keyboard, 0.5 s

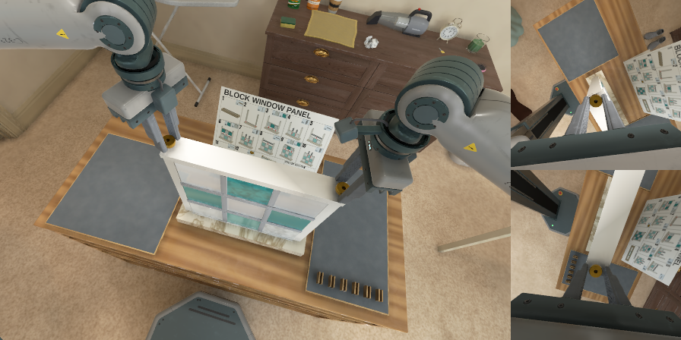R 229 445 213, 0 100 1, 8 0 100, 39. L -144 442 308, 0 100 0, 55 0 83, 29. Base. Camera 878, 9 87 48, 100 -10 0

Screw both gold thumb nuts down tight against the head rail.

R> q60 L> e59 x7
